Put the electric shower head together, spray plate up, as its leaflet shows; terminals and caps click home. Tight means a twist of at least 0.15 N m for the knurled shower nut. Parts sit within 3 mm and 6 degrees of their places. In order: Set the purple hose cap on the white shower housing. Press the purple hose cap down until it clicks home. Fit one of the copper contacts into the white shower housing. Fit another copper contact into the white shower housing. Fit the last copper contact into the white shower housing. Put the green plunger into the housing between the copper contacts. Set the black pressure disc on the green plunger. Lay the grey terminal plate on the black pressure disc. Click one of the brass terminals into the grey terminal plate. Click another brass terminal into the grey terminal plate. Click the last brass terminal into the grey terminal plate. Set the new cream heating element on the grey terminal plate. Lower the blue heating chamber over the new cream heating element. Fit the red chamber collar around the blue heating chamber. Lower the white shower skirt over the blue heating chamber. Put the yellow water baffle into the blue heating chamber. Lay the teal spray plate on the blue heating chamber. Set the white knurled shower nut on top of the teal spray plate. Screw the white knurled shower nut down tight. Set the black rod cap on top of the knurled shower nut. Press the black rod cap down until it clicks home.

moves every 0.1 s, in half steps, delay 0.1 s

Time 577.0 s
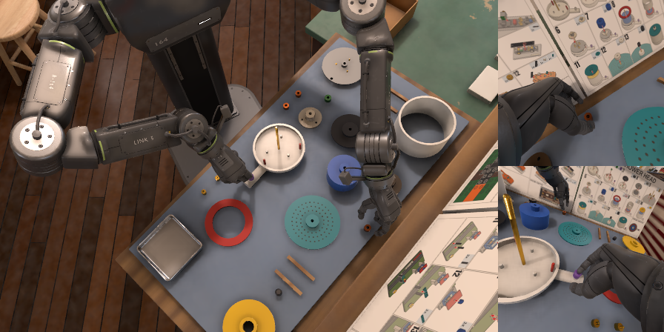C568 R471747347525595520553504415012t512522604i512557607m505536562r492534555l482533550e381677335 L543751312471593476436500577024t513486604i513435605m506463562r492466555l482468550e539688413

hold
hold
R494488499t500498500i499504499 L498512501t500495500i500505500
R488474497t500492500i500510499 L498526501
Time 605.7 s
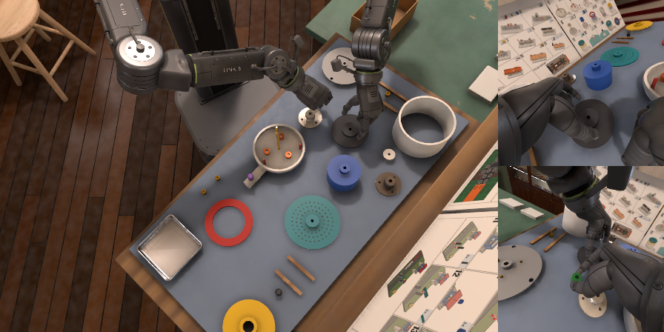C568 R519746395525593528574500433006t513525604i514550605m506537556r492534550l482533546e423682381 L538749375465593485459500591042t513498605i513423605m505463562r492466555l482467550e561684473

R427412430500546500500e430444487
R426410428500546500500
R425410427500546500500m500501498r500501499l500501499
R425410427500548500500
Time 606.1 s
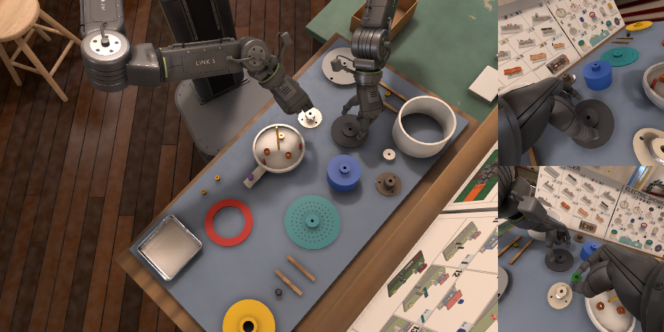C568 R506729380533592519550500414006t513525604i514550605m506538554r492534549l482534544e407670378 L538749375465593485459500591042t513498605i513423605m505463562r492466555l482467550e561683473

R426412428498548501500
R432424436498544501500e453456508
R441442445501540502500t501510497r499501499l500501499e466464508
R456470458501530502500
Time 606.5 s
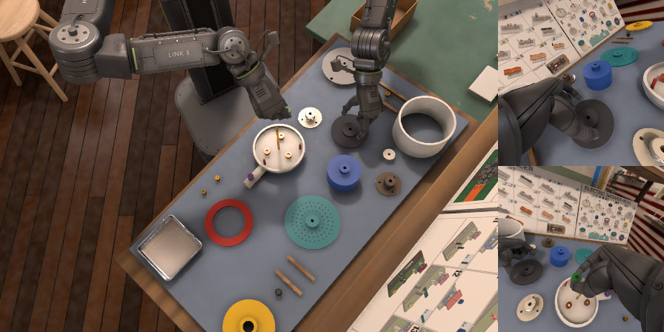C568 R495716368537592510525500403006t513525604i514550605m506538552r492535548l482535543e398663379 L538749375465593485459500591042t513498605i513423605m505463562r492466555l482467550e561684473

R468496471500520500500
R480522483
R488536491
R495530496
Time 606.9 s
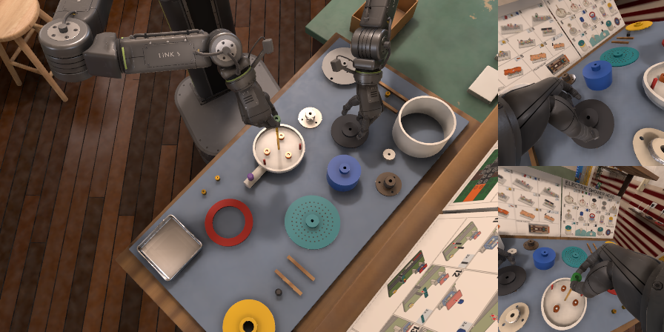C568 R491718363538592506517500401006t513525604i514550605m506538552r491535547l482535543e395664378 L538749375466593485459500591042t513498605i513423605m505463562r492466555l482467550e561684473

hold
hold
hold
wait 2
R497504500501500502500
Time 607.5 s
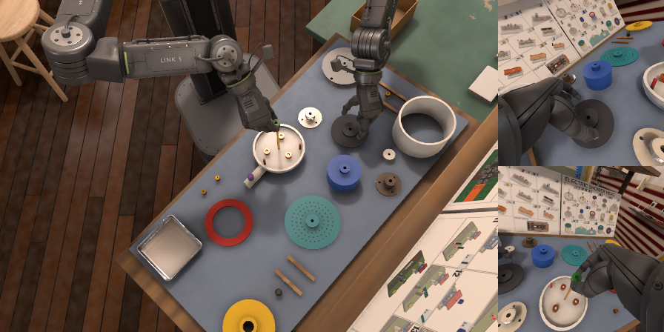C568 R491720363538592506517500401006t513525604i514550605m506538552r491535547l482535543e395665378 L538749375466593485459500591042t513498605i513423605m505463562r492466555l482467550e561684473

R499512498
R499520498500500503500
R498530501
R498546501
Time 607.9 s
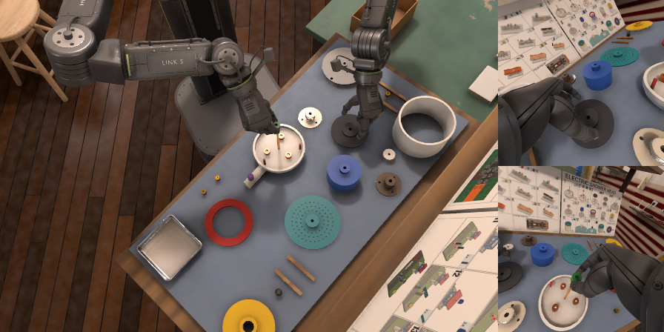C568 R491723363536593507517500401006t513525604i514550605m506538552r491535547l482535543e396667378 L538749375466593485459500591042t513498605i513423605m505463562r492466555l482467550e561684473

R498564501e514528495
R498578501
R498584501
R497586502
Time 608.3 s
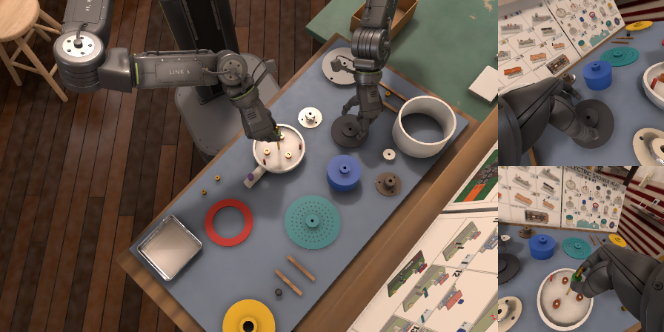C568 R491734363536593506517500401006t513525604i514550605m506538552r491535547l482535543e398671377 L538749375466593485459500591042t513498605i513423605m505463562r492466555l482467550e561684473

R497584502
R497572502e513542498
R498556501
R497538502
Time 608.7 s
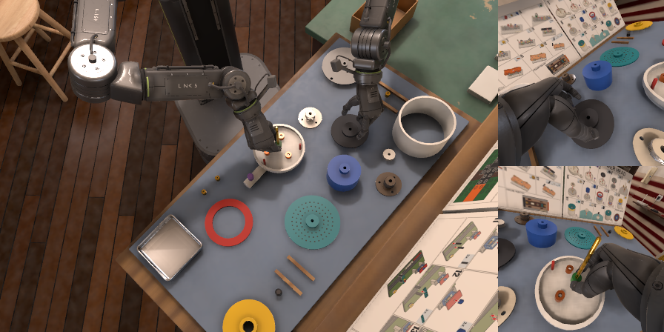C568 R491748363536593507517500401006t513525604i514550605m506538552r491535547l482535543e400680376 L538749375466593485459500591042t513498605i513423605m505463562r492466555l482467550e561684473

R497524502
R498512501
R498506501
hold
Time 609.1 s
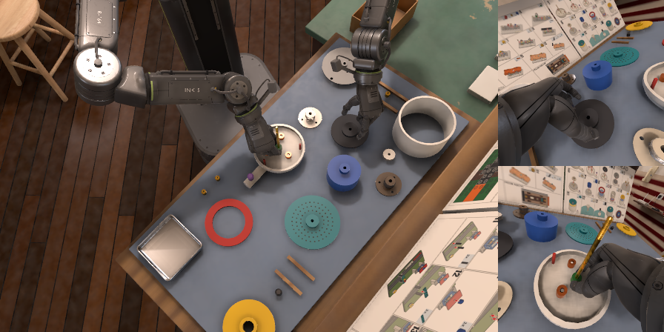C568 R491752363536593506517500401006t513525604i514550605m506538552r491535547l482535543e401683376 L538749375466593485459500591042t513498605i513423605m505463562r492466555l482467550e561683473

hold
Rt501509498i501490497r500501500 L497512502i500503500
Rt500504499i500496499 L497526502499498498500t500496500i500506500
Rt500499500i500501500r500499500 L497534502i500506500
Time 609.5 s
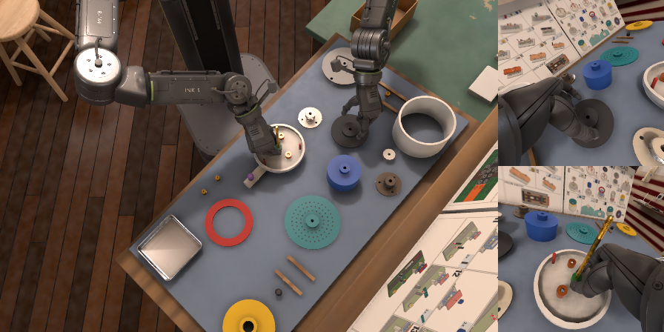C568 R491752363536593506517500401006t513525604i513550605m506538552r491536547l482535543e401683376 L538750376466593485459500591041t513498605i513425605m505463562r492466555l482467550e560684473

Rr500499500 L497532502i500506500
Rt500499500i500502500 L500522503t500497500i500506500
R498496501t500498500i500503500 Lt500497500i500505500
R498484501t500495500i500506500m500500501 L498502501t500497500i500505500
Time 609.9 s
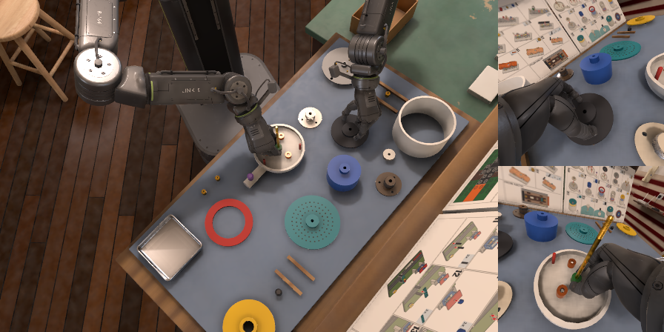C568 R491752363536593506517500401009t513523604i513551605m506538552r491535547l482535543e401683376 L538755376466593484458500591033t513494605i513433605m505463562r492466555l482467550e560687472

R496468498t500489500i500514500m500500502r500499502l500499501 Lt500496500i500505500
R490448487t499492500i499511500m500498506r500499505l501498504 Lt499496500i500505500
R482434473t499496500m500498506l500499503e478458501 Lt499495500i500499500
R473422458m500499506l500499505e462450503 Lt499495500i500499500
